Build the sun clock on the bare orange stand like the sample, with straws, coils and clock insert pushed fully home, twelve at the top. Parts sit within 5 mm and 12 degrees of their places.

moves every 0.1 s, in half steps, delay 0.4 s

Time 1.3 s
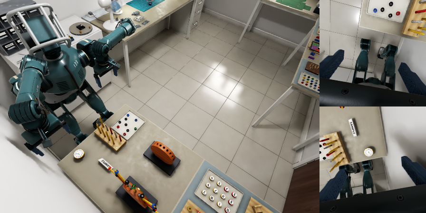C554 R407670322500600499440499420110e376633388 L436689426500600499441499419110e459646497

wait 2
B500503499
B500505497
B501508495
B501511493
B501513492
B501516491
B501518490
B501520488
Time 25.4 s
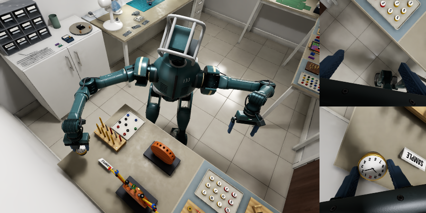C554 R413732339492598483599509509055e408694422 L619702355496594466401500511110e668684423

R594444494468500512500e508486482
R592446495468500512500e512488474
R590444494468498512500
R586448495472498511500
R575454495476500509500
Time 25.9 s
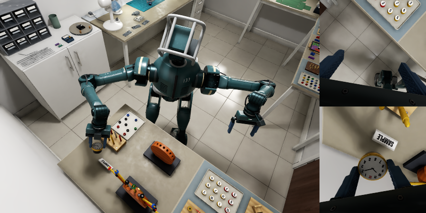C554 R438717338482588455597523504055e408691422 L619703355496594466401500511110e668684423

R559464497479500508500
R532480499489500504500
R511494500
hold
hold
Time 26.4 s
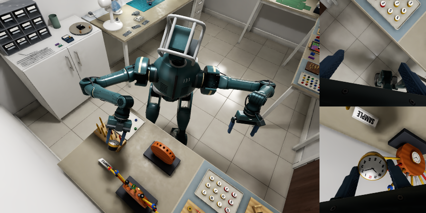C554 R460704337474571434595532498055e413688412 L619702355496594466401500511110e668684423

hold
B498503497
B496509490
B493516483
B490522476
B488527472
B486531467
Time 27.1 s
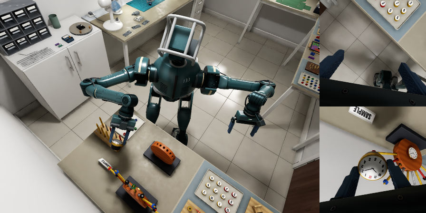C554 R460704339473571435595532497055e415687413 L619702355496594466401500512110e669684422

B485534465
B485536462
B485536462
B485534464
B486532466
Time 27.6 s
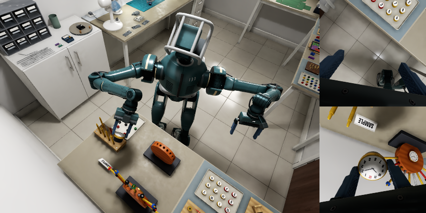C554 R463704352467571438594532486055e426687431 L623702351493594467403500523110e679684412

B488528470
B490523476
B493517482
B495511488
hold
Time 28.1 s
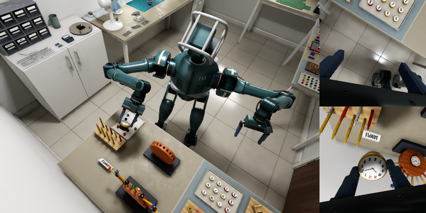C554 R469703368459571443591532474055e442687451 L627702346488594468406500535110e691684399

hold
hold
hold
hold
R524514491493500505500 L480504497510490503487
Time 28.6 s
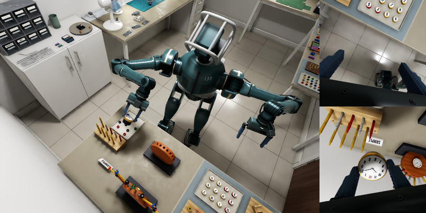C554 R471703372456571444590532471055e447687456 L628702344487594469408500539110e694684395

R549530483485500512500 L457508493519478505474
R570544475480500516500 L444510489526474505500
R581546476477500517500 L445510491526474505477
R590548478477500517500e535506423 L443510492524472506500
R592548482479500517500e545478416 L443510492524472506486
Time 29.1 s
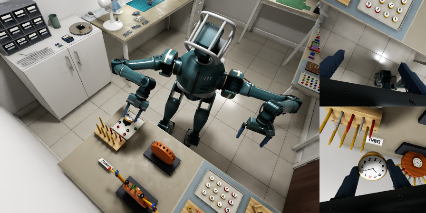C554 R474705371455568442589534470055e448689453 L625703344487595472406497534100e691681391

R591548487479498517500e558464411 L439508491524474508500
R592548488480500516500e576466402 L434510489524474508495
R589548487480500516500e594472400 L431510488524474506500
R590548483479500517500e612478401 L429510487524474506497
R588550473476500520500e633484406 L421510485524474506500
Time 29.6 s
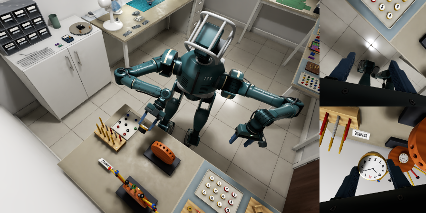C554 R496718366446547430583540462055e459688432 L609706341486599492401487507064e679673380

R581550465474500521500e647482420 L420512486524474506500
R570546458474500521500e650486438 L414510483524472508500
R556538457476500520500e630502459 L414510483524472508500
R531526458482498513500e584512479 L412510482524474508500
R508516465490498506500 L414510483524474506500
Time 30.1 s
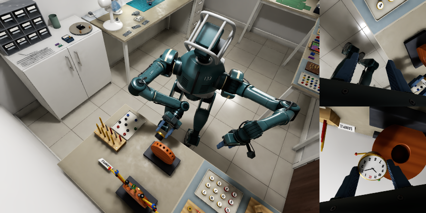C554 R522733360439518423575545452055e491682407 L588709337480597511404483477056e663668369

R498508479 L414510483524474506500
R499502492 L416510483524472506500
R500500500501500502500 L421510483524472506500
L421510485524474508500
L421508485524474508500
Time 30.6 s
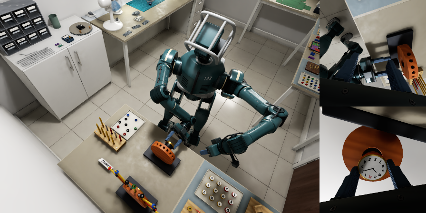C554 R529739351439500421570545445055e511684402 L567712333470592526413485453056e642670361

L425508484522474507500
L427512487521474505500
L429520493519478505500
L448528503512486504500
L468530510
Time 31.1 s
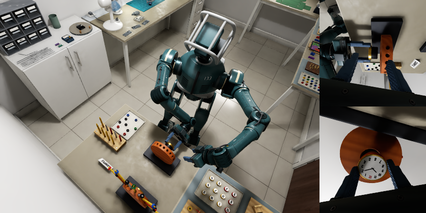C554 R529739350439500421570546445055e511684402 L544714328456582537430495429056e624676358

L486518509
hold
hold
hold
L491506510500498500500e505492502
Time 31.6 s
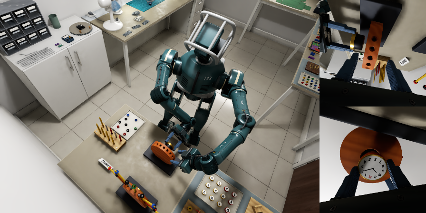C554 R529739350439500421570546445055e511684402 L532720328449577540439500421056e614681358

L483512522500496500500
L479522523
L479528519500498500494
L479532517
L482528513500500500492
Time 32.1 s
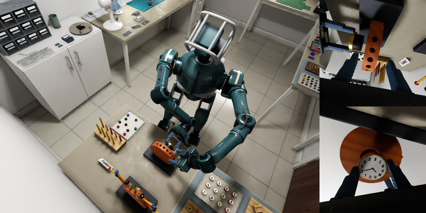C554 R529739350439500421570546445055e511685402 L530722331449577539440500420056e615680358

L488518509
L495508504
L499502503
hold
L500500500
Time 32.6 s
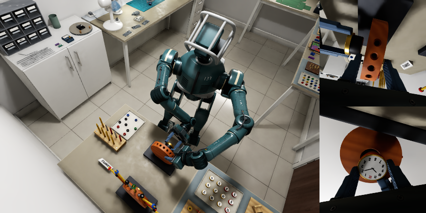C554 R529739350439500421570546445055e511684402 L525729335449577539440500420044e614683358

L500500500500500500468
hold
hold
hold
hold
hold
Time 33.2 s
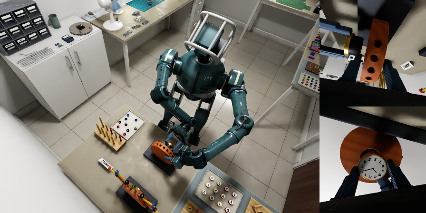C554 R529739350439500421570546445055e511684402 L525729335449577539440500420033e614683358

R491500499500496500500
R484500498500494500500
R483500494
R489500489
R491500488
